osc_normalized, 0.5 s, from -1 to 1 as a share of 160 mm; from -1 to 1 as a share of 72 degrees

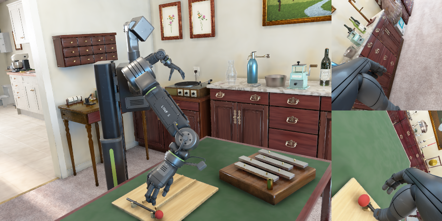R 99 -714 92, -22 26 -94, -76 -65 0, 38, tips 13 14 104, 20 64 105, 6 65 106, -8 34 56, -17 33 50. L 320 453 282, 0 0 -100, -100 0 0, 81, tips 13 10 103, 18 -89 104, 3 -90 105, -11 -90 102, -24 -88 86. Base. Camera 87 -1487 568, 7 96 -25, 99 -9 -7

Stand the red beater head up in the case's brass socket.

[-0.011, -0.006, -0.094, 0.000, 0.000, 0.000, 0.05, 0.000, 0.000, 0.000, 0.000, 0.000, 0.000, 0.000, 0.000, 0.000, 0.000, 0.000, 0.000, 0.000, 0.000, 0.000, 0.001, 0.000, 0.000, 0.000, 0.000, 0.000, -1.00, 0.000, 0.000, 0.000, 0.000, 0.000, 0.000, 0.000, 0.000, 0.000, 0.000, 0.000, 0.000, 0.000, 0.000, 0.000, 0.000, 0.000, 0.000]
